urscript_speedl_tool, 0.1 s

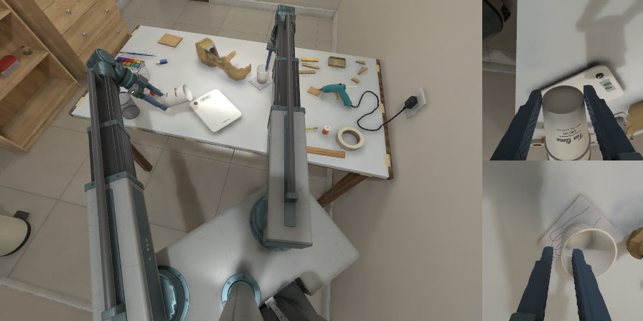R 144 680 860, -10 99 1, -97 -10 21, 22. L -321 639 599, 56 82 7, -13 0 99, 50. Camera 766, 0 89 46, 100 0 0

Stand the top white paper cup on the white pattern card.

speedl(in_tool([0.001, 0.010, -0.019, 0.00, 0.00, 0.00]), a=5) # right
rq_move(183) # right
speedl(in_tool([-0.014, 0.001, -0.015, 0.00, 0.00, 0.00]), a=5) # left
rq_move(99) # left
